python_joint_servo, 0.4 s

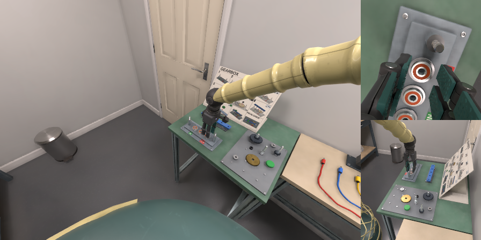R joints 122 -9 50 96 -52 -49 -5, 620 254 59, 0 1 -100, -99 11 0, 36. Torso joints 655. Camera 115 52 640, 57 45 -69, 63 -78 0
arm.servo_j([2.132, -0.154, 0.881, 1.670, -0.915, -0.852, -0.093])
arm.gripper.move(0.036)
torso.move(0.655)

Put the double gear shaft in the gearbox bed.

arm.servo_j([2.184, -0.064, 0.918, 1.681, -0.884, -0.936, -0.161])
